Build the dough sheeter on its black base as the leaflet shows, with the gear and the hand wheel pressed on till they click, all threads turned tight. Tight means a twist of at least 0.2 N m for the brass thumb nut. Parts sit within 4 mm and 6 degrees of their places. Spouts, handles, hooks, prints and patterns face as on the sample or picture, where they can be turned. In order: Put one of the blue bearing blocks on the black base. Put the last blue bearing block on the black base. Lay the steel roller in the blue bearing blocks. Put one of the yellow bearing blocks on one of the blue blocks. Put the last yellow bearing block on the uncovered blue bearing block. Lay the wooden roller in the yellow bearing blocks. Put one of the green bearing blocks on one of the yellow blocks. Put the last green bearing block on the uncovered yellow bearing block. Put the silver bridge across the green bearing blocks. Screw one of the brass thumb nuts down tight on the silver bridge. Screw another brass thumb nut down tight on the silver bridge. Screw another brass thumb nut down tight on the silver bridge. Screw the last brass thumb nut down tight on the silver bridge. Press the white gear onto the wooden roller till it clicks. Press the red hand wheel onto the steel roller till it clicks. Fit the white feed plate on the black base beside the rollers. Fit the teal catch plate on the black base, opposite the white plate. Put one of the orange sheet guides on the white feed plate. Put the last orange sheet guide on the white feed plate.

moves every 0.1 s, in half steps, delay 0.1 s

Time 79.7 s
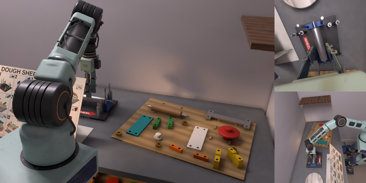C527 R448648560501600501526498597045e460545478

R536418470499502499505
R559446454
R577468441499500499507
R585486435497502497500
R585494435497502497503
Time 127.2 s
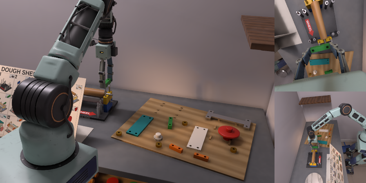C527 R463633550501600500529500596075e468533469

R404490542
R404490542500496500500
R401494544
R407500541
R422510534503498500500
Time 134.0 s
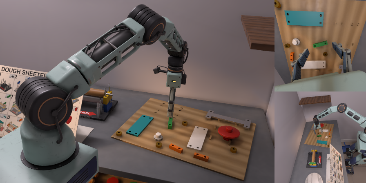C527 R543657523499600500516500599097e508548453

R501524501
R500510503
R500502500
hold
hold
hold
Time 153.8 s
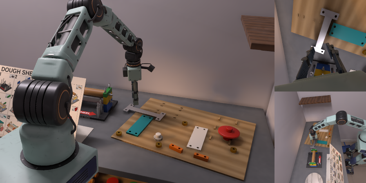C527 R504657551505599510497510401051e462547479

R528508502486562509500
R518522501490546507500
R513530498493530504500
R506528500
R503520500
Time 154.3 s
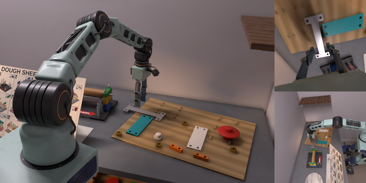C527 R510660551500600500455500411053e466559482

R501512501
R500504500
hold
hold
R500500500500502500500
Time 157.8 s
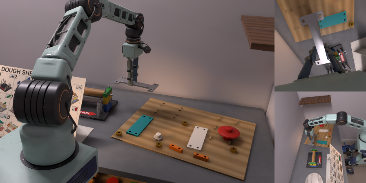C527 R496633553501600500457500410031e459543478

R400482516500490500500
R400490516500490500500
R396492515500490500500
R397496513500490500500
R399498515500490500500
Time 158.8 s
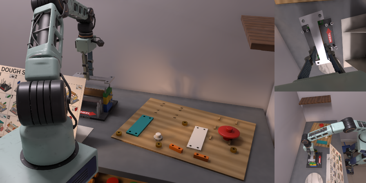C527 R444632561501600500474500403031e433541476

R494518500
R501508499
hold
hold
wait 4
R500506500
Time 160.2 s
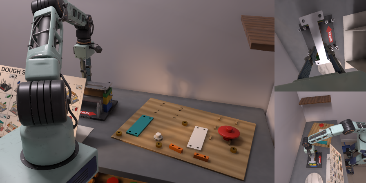C527 R443640561501600500474500403031e432545478

R500516500
R500514500
R500508500
hold
hold
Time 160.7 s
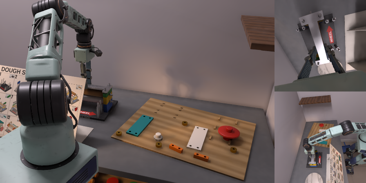C527 R443643561501600500474500403031e432546479

R500504500
R500508500
R500506500
R501502499
hold
hold
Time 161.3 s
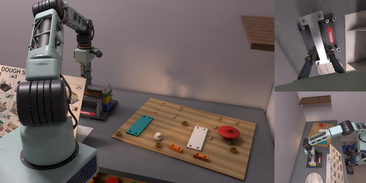C527 R443644561500600500474500403031e432546479

R500502500501500499510
R500502500501500499509
hold
R499500501500500500500
hold
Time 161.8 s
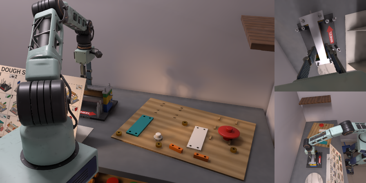C527 R443644561501600501474501404040e432546479

R500500500
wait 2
R507482493500494500500
R515466481500486500500
R528466458500468500500
R542482438500452500500
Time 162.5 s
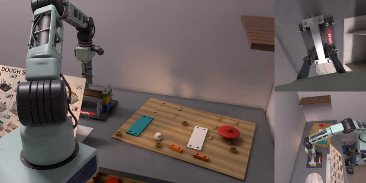C527 R445640558500600501482501402040e432542477

R551492427500444500500
R554500425499442501503e526444461
R554506425497442500500e530454465
R553508426499442499500e536458465
R553510426500442500500
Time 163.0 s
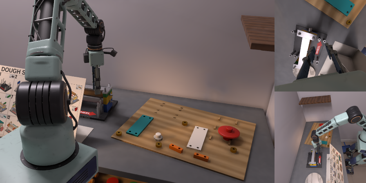C527 R460640536500600501539501408043e441523464

R554512425497440500500
R553514426497442500500
R554518425500442500503
R554522425500442500500
R553528426499442499500
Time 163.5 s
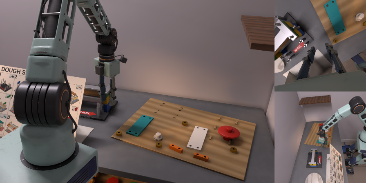C527 R475644515500600501582500443046e453515455

R551542425497442500500
R549554430499446501500
R535560451500462500500
R519560471500478500500
R507544487499490499500
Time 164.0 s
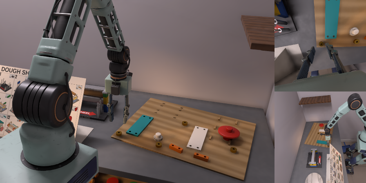C527 R485659500500600500598500480046e465517455

R503526497
R500510500500500500500
hold
hold
hold
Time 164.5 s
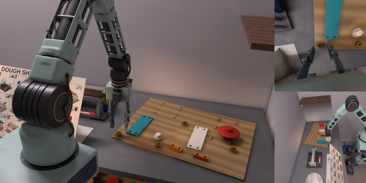C527 R486662499500600500598500482046e466519457

hold
R500506500500506500500
R500514500500510500500
R499518501500512500500
R499520501500514500500
R500526500
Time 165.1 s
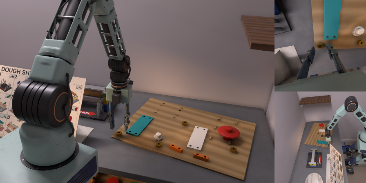C527 R486664500500600500597500476046e466520458

R500532500500504500500
R500526500
R500516500
hold
hold
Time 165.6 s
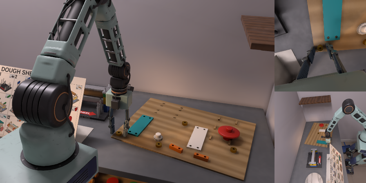C527 R486671500500600500596500471046e468525462

hold
R500500500500500500460
R500500500500500500460
R500500500500500500460
R500500500500500500466
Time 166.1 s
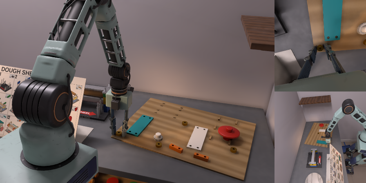C527 R486671500500600500596500471025e468525462

hold
hold
hold
hold
R500476500
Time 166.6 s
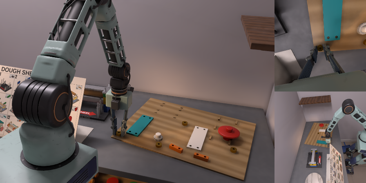C527 R486671500500600500596500471024e468525462

R500450500
R500424503500498500500
R499406507500496500500
R495398512500494500500
R492400517500492500500
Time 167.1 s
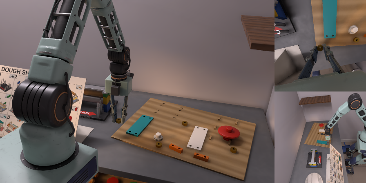C527 R485650501500600501597500474024e463513450

R487422532497486500500
R479448546497476500500
R465470563500460500500
R451484570501446501500
R443490567501438501500
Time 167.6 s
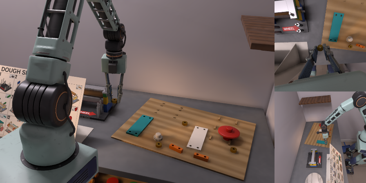C527 R479636512500600500600500498024e460510448

R440490562501436499500
R440488556503434500500
R438490554501434501500
R440490553501436501500
R441490552500436500500
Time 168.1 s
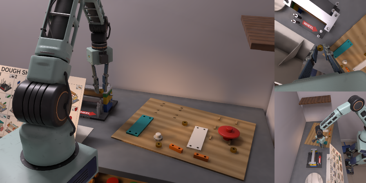C527 R463634529501600500582500557024e458516455

R438488549500434500500e484522529
R437490550501436501500
R435490549501436501500
R435490549501434501500
R432488552503434500500
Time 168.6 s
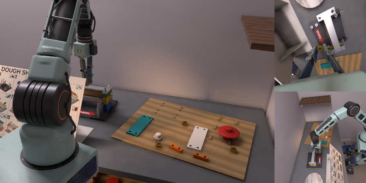C527 R444630544501600500528500596024e454524465

R431488553503436500500
R427490555500440500500
R430496555500448500500
R450516541501464501500
R473530524501480501500
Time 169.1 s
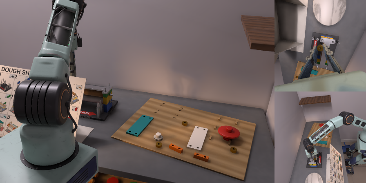C527 R427628557501600500480501598024e448536474

R489530509
R496522502
R500510500
hold
R501500499500500500500
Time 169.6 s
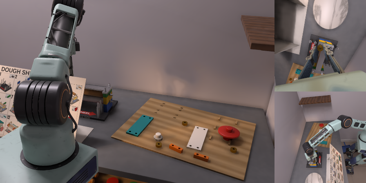C527 R424634559501600500475500597024e446541478

hold
R500500500
hold
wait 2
R499510501
R499520501
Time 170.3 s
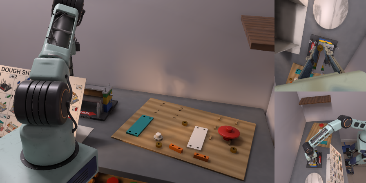C527 R424634559501600500475500597024e446541478

R500524500
R500522500
R501520501
R501516501
R500510500
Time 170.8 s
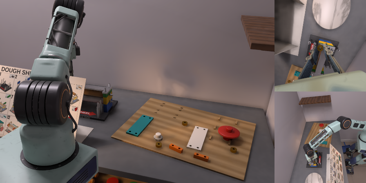C527 R424640559501600500475500597024e446544479

hold
hold
R500504500500522500500
R500502500501550499500
R500502500501578499500
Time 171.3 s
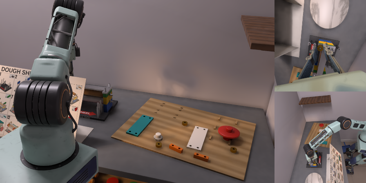C527 R424640559501600500486500599024e446544479

R500502500500598500500
R500502500500608500500
R500502500501608499500
R499502501501610499500
R499502501501608499500
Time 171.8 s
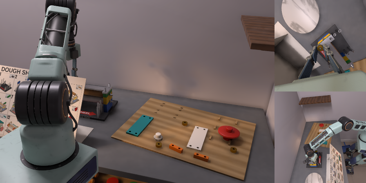C527 R424641559501600500572499570024e441542478

R499502501501608499500
R499504501501610499500
R499504501501610499500
R499504501500608500500
R499504501500608500500
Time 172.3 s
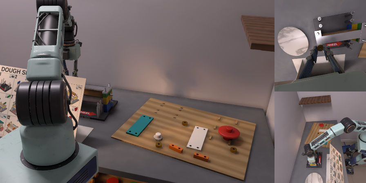C527 R424641559500600501593500464024e433542477

R499504501501608499500
R499504501501612499500
R499504501500610500500
R499504501500610500500
R499504501500610500500
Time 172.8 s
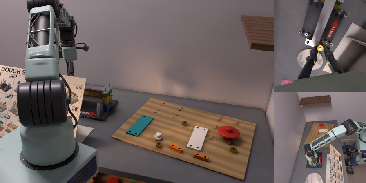C527 R424640559501600501517501401024e427543476

R499504501500610500500
R499504501500606500500
R499504501500586500500
R499504501500562500500
R499504501500534500500
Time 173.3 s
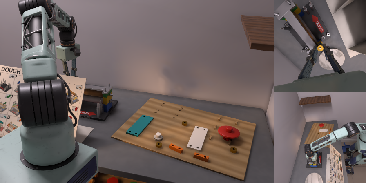C527 R424640559501600501437501423024e422544476

hold
hold
R499504501500490500510
R499504501500478500507
R500504500499456499500
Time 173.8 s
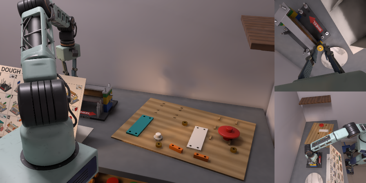C527 R424641559501600501438501421031e422544476

R501500499500436500500
R500498500500414500500
R500498500500400500500
R500500500500396500500
R500500500499394501500
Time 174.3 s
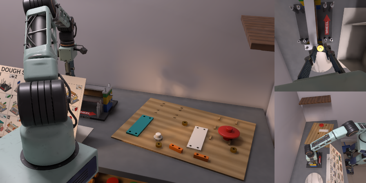C527 R424641559501600501514501401031e427543476

R500500500499392501500
R500500500500392500500
R500500500500392500500
R501500499500394500500
R500500500500394500500
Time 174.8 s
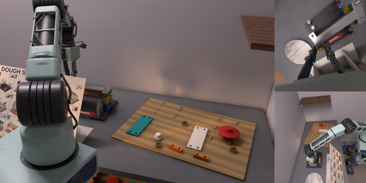C527 R424641559501600501587500451031e432542477

R500500500500394500500
R500500500500394500500
R500500500499394499500
R500500500499394499500
R500500500499394501500
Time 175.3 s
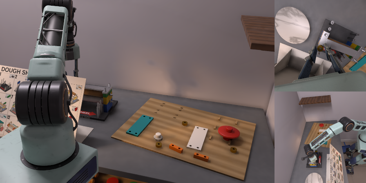C527 R424641559502600501583498556031e439542478

R500500500499394501500
R503500500500394500500
R500500500500394500500
R500500500500396500500
R500500500500416500500
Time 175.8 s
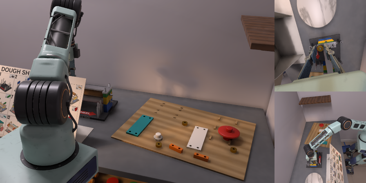C527 R424641559501600501508499600031e444544479

R500500500500438500469
R500500500500476500500
R500500500500510500500
R500500500500542500500
R500500500500564500500
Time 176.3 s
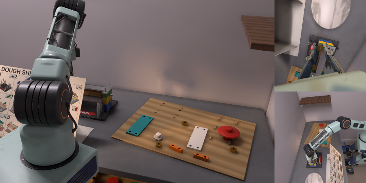C527 R424641559502600501480500598025e446544479

R499500501500584500500
R499500501500598500500
R499500501500604500500e473494494
R499500501500608500500
R499500501501608499500
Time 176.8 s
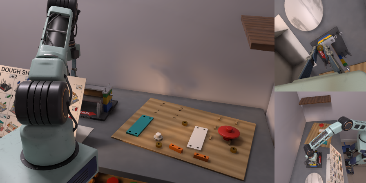C527 R424641559501600500562499579024e441543478

R499502501501606499500
R499502501500606500500
R499502501501606499500
R499502501501608499500
R499502501501606499500
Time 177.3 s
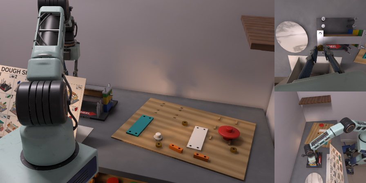C527 R424641559501600500598499480024e434542477

R499502501501606499500
R499502501501608499500
R499502501500606500500
R499502501500608500500
R499502501501606499500
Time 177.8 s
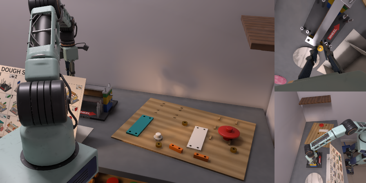C527 R424641559501600501544500410024e429543477

R499502501501608499500
R499502501500606500500
R500502500500602500500
R500502500500582500500
R500502500500562500500
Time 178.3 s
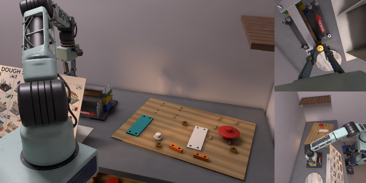C527 R424641559501600501445501417024e423544476

R500502500500534500500
hold
hold
R500502500500490500510
R500502500500478500507
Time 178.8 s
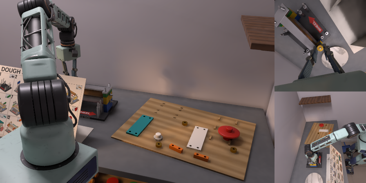C527 R424641559501600501435501424025e422544476

R500502500500458500500
R500500500500436500500
R500500500500416500500
R500498500500402500500
R501498501500396500500
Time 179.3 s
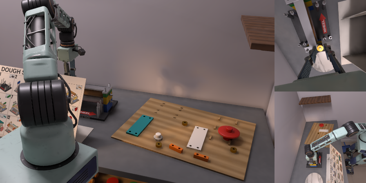C527 R424641559501600501495501400031e426543476

R500500500500394500500
R500500500500394500500
R500500500500392500500
R500500500500392500500
R500500500500394500500
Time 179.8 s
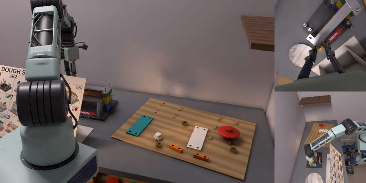C527 R424641559501600501582500442031e432542477

R500500500499396499500
R500500500499394499500
R500500500499394501500
R501500499499394501500
R501500499500396500500
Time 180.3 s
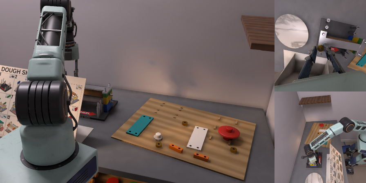C527 R424641559501600501592499538031e438542478

R500500500500394500500
R500500500500394500500
R501500501500394500500
R500500500500392500500
R500500500500396500500
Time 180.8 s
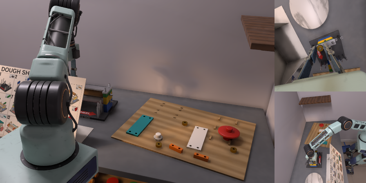C527 R424641559501600501517499599031e444543479

R500500500500416500500
R500500500500438500469
R500500500500476500500
R500500500499510501500
R500500500500540500500
